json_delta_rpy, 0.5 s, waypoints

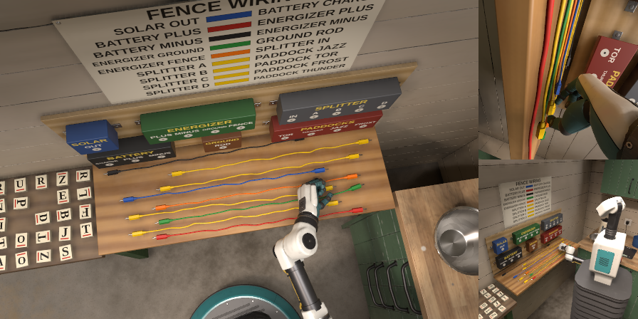R 439 -426 21, 11 -88 -47, 99 12 1, 14, tips 16 25 124, 15 65 125, 6 44 74, -10 40 66, -21 39 59. Base. Camera 288 -89 1293, 25 -10 -96, -37 -93 0

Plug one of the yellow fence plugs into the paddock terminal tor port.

{"arm": {"position": {"x": 2.6, "y": -1.7, "z": -15.5}, "rotation": {"roll": 4.4, "pitch": 0.1, "yaw": -1.8}, "grip": 0.11, "thumb": {"thumb_x": -1.5, "thumb_y": 2.8, "thumb_z": -0.1}, "index": {"index_x": -0.8, "index_y": 0.7, "index_z": 0.1}, "middle": {"middle_x": 0.0, "middle_y": 0.0, "middle_z": 0.9}, "ring": {"ring_x": 0.0, "ring_y": -0.1, "ring_z": -0.1}, "little": {"little_x": 0.0, "little_y": 0.0, "little_z": 1.0}}}
